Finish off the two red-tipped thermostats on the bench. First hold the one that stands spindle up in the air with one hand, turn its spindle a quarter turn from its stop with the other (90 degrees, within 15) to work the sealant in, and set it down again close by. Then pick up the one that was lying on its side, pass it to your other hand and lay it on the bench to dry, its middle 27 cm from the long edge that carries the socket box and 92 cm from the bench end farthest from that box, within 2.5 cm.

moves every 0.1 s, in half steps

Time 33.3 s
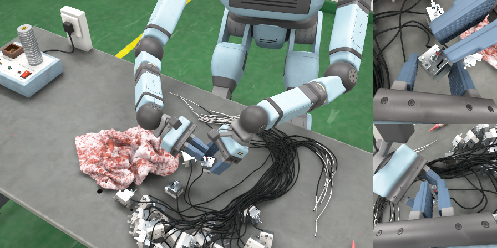C545 R503727448581536453445518419013e457726569 L506741451435573478464496593053e612725524

R509504496495468497500
R507504496497472497500
R509504496497478497500
R513506495498486499500
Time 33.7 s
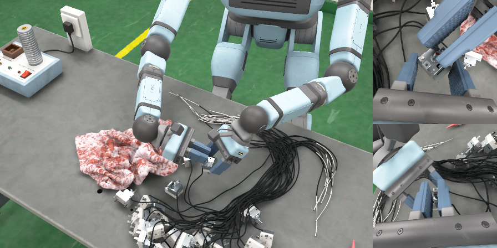C545 R505728447590532472466516408013e463719561 L506741451435573478464496593053e612725524

R513508495500492500500
R510504498
hold
hold
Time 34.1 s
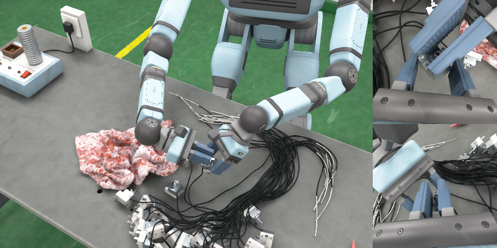C545 R507729447591532474468516407013e466718559 L506741451435573478464496593053e612725524

R498500499500500500487
hold
hold
hold
